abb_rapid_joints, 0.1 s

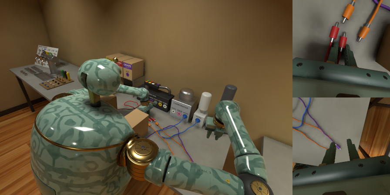R joints 103 77 -73 111 128 -111 49, 495 -392 202, 24 8 -97, 35 -94 0, 30. L joints 96 23 -98 74 121 -78 -24, 590 71 17, -3 -30 -95, -100 6 1, 17. Torso joints 222. Base. Camera -142 -419 732, 70 50 -51, 60 -80 4
T_ROB_R: MoveAbsJ [102.9,77.5,-73.4,110.7,128.0,-110.7,49.0], vmax, fine, tool0;
T_ROB_R: g_MoveTo 30.4;
T_ROB_L: MoveAbsJ [96.2,22.9,-97.6,74.0,121.4,-77.7,-23.7], vmax, fine, tool0;
T_ROB_L: g_MoveTo 16.5;
Set_torso [221.6];
Set_base [0.0,0.0,0.0];

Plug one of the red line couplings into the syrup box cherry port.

T_ROB_L: MoveAbsJ [96.9,25.5,-97.2,75.8,121.7,-78.5,-24.1], vmax, fine, tool0;
T_ROB_L: g_MoveTo 0.2;
Set_base [0.0,-0.1,0.0];
